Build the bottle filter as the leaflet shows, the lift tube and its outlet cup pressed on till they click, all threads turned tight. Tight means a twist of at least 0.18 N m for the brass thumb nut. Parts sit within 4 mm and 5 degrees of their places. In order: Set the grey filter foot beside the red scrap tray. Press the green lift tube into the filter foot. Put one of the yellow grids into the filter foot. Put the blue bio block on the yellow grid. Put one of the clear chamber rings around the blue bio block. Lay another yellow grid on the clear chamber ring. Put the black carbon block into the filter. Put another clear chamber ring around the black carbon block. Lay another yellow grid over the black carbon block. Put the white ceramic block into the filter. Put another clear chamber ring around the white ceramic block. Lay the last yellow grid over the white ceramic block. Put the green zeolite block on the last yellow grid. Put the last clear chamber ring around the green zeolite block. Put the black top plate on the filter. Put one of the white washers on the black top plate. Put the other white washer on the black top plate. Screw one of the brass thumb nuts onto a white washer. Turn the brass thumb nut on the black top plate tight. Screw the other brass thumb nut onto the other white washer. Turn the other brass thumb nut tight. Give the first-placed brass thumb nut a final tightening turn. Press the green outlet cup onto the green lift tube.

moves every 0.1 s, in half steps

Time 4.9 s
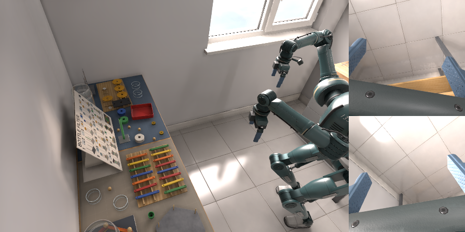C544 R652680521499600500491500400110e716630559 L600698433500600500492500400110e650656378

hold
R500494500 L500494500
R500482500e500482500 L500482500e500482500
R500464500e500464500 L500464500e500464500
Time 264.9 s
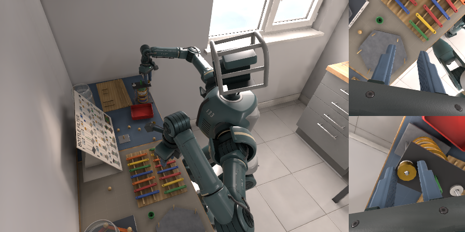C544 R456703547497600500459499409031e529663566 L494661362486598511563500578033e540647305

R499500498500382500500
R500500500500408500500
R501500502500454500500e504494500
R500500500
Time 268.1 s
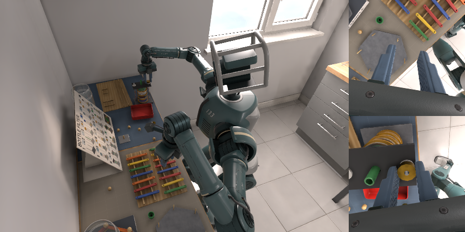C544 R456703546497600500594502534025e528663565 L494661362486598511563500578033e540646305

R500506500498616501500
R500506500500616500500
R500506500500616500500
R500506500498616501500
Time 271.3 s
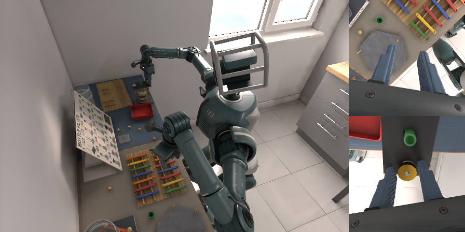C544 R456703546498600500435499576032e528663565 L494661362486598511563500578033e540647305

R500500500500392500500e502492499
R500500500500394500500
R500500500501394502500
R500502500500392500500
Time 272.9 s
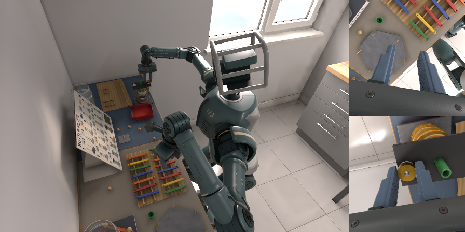C544 R456703546498600500404498473025e529663566 L494661362486598511563500578033e540647305

R500502500498610501500
R500502500498614501500
R500504500498614501500e504494500
R500504500500614500500
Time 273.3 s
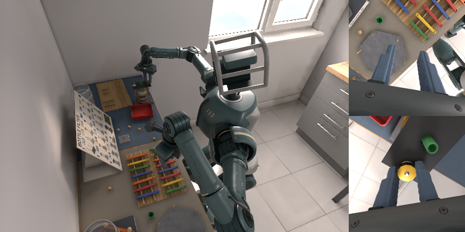C544 R456703546498600500414498551025e529663566 L494661362486598511563500578033e540646305

R500504500500616500500
R500504500500614500500
R500504500500614500500
R500504500500616500500
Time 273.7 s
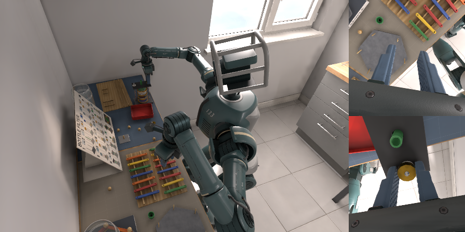C544 R456703546498600500479499598025e528663565 L494661362486598511563500578033e540646305

R500504500498614501500
R500504500498614501500
R500504500498616501500
R500504500500614500500e502494499
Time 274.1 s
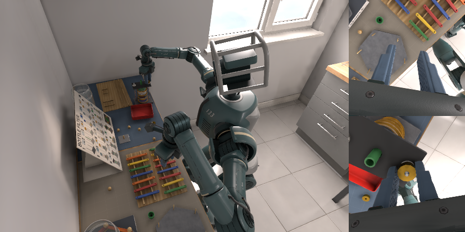C544 R456703547498600500558501581025e528664566 L494661362486598511563500578033e540646305

R499504498500614500500
R499504498498614501500
R499504498498612501500
R499504498498614501500
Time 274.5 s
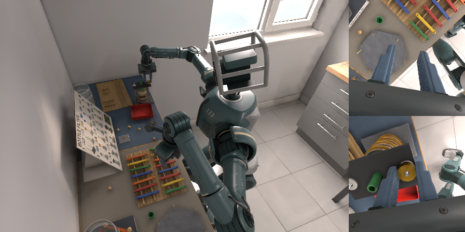C544 R456703547498600500599502514025e529663566 L494661362486598511563500578033e540646305

R499504498498616501500
R499504498498606501500
R499504498500568500500
R499504498500528500500
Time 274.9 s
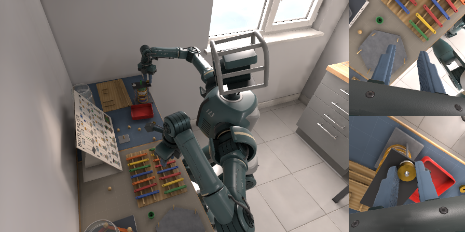C544 R456703547498600500589502454025e528663565 L494661362486598511563500578033e540646305

hold
hold
R499504498500498500511
hold
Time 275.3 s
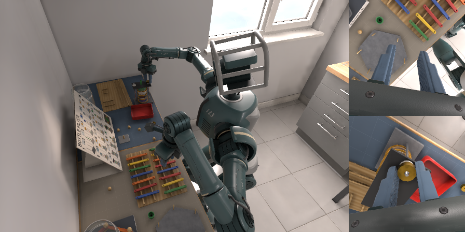C544 R456703546498600500589502454030e528663565 L494661362486598511563500578033e540646305

hold
hold
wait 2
R500488500
R500472500500500500504
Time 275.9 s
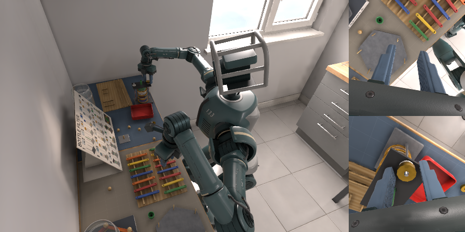C544 R456703546498600500589502454036e528663565 L494661362486598511563500578033e540646305

R502450493500494500500e497484497
R503438486500486500500e491476495
R504444477500474500500e491480495
R505460470500466500500e487490494
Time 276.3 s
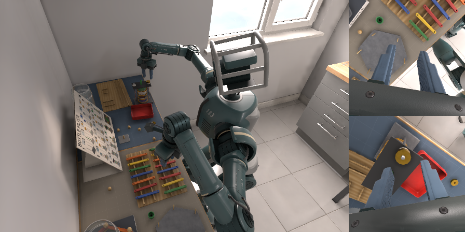C544 R457692544498600500593502463040e527660565 L494661362486598511563500578033e540647305

R507468467500462500500e490494495
R508470465500462500500e487494494
R508472465500462500500e489490494
R508476465500462500500
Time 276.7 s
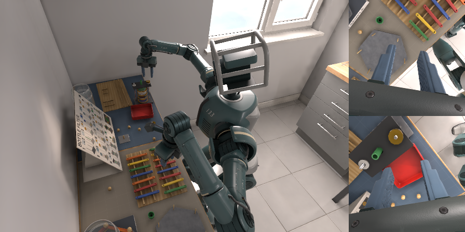C544 R458685536497600500599503490040e524658563 L494661362486598511563500578033e540646305

R508480465500462500500
R507484463500462500500
R506490466500462500500
R507492467499462498500
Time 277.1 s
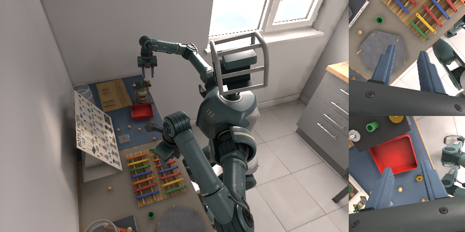C544 R460682529497600500598503518040e522657562 L494661362486598511563500578033e540647305

R508494465499462498500
R508494465500462500500
R508496465500462500500
R508498465500462500500
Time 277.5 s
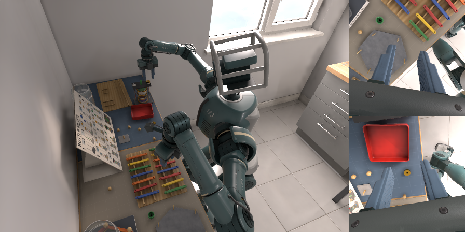C544 R461681522498600500590502544040e520656561 L494661362486598511563500578033e540647305

R506498466500464500500
R506498466500464500500
R507502467500462500500
R508504465500462500500
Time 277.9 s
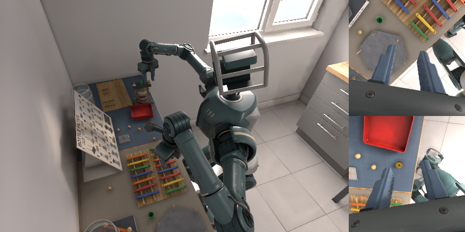C544 R463681514498600500574502567040e517656559 L494661362486598511563500578033e540647305

R508508465500462500500
R508510465500462500500
R506514466499462498500e488494492
R506518466499462498500
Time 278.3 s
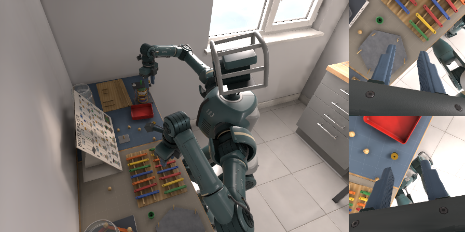C544 R464683507498600500553501585040e514655558 L494661362486598511563500578033e540647305

R508526465500462500500
R508536467500464500500
R507550467500464500500
R507566467498464501500
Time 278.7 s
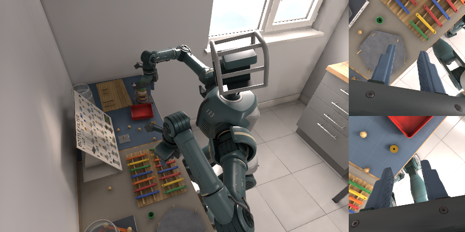C544 R466690500498600500529501596040e512657556 L494661362486598511563500578033e540646305

R507584467498464501500
R507598467500464500500
R506606466500464500500
R507604467500464500500
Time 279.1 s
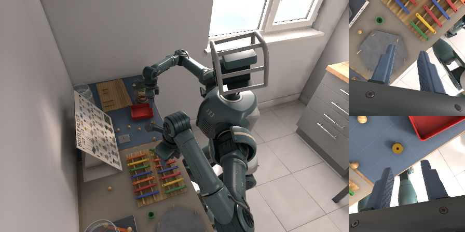C544 R467710493498600500503501600040e509664555 L494661362486598511563500578033e540646305

R505598470500466500500
R505588474500472500500e484526487
R504566483500482500500
R502540493
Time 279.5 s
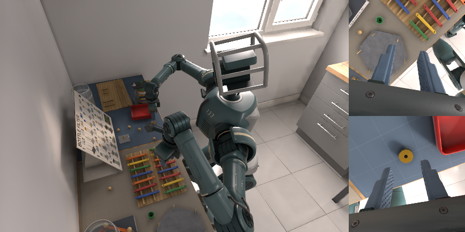C544 R468728488499600500482500598040e506670553 L494662362486598511563500578033e540647305

R499518498
hold
R500500500
hold
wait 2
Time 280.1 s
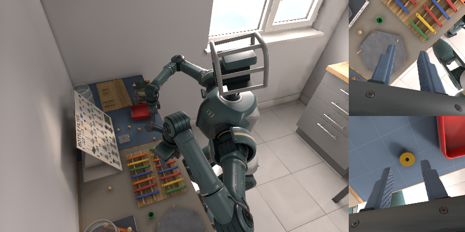C544 R468730487498600500482500598040e506671553 L494661362486598511563500578033e540647305

R500510500
R500522500
R501540502498498501500
R499548503
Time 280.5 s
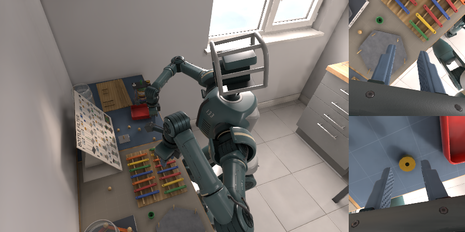C544 R467736487498600499481501598040e506673553 L494661362486598511563500578033e540647305

R500542500
R499528498
R500514500
hold
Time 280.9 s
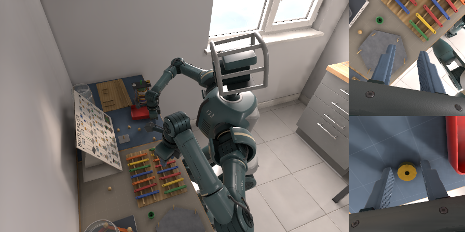C544 R467741487498600499481501598040e506676552 L494661362486598511563500578033e540647305

R500500500
R500500500500500500460
hold
hold
hold
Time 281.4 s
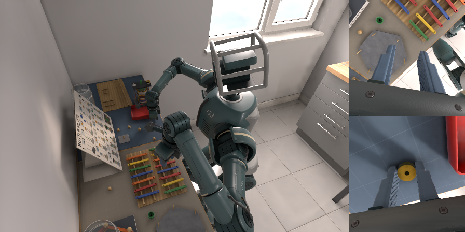C544 R467741487498600499481501598025e506676552 L494661362486598511563500578033e540647305

hold
hold
R500486500
R497472503
R486450518500498500500
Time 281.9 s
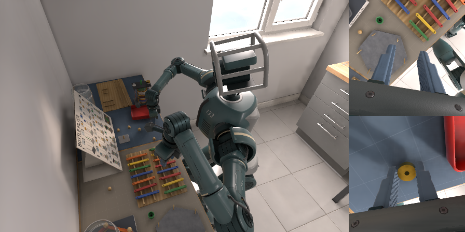C544 R467739488498600499481501598024e506675553 L494661362486598511563500578033e540647305

R475436535
R464428551500496500500
R455426561500494500500
R451422566500494500500
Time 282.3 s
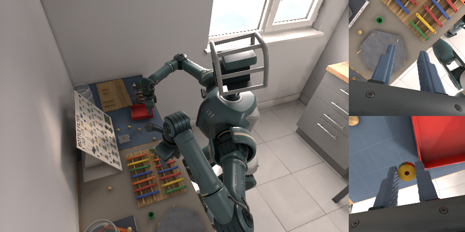C544 R460724497498600499478501598024e510670556 L494661362486598511563500578033e540647305

R451422566500494500500e511468506
R453424566501494502500
R452422568501494502500
R453424566500492500500
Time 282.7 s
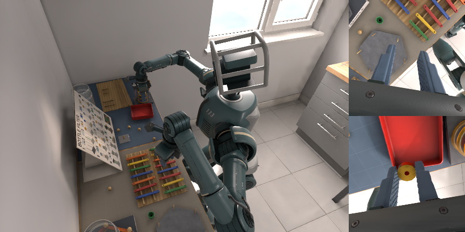C544 R451708511498600498474501597024e512664557 L494661362486598511563500578033e540646305

R452424564500492500500
R455430561502494499500
R460440557503496501500
R470466540501496502500
